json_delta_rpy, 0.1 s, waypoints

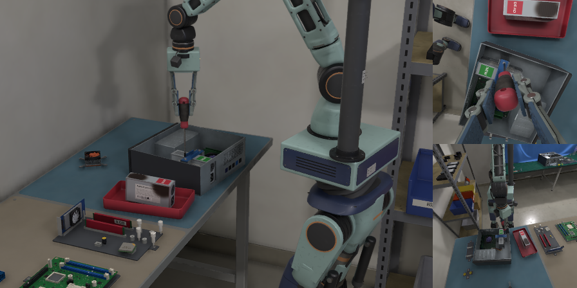R 478 111 264, 1 0 -100, 76 65 0, 29. Base. Camera -775 1574 945, 56 -73 -38, -79 -61 0

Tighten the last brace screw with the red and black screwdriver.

{"arm": {"position": {"x": -0.7, "y": 3.4, "z": 0.2}, "rotation": {"roll": 0.0, "pitch": 0.0, "yaw": 40.5}, "grip": 0.14}, "base": {"forward": 0.2, "left": -0.1, "turn_left": 0.0}}
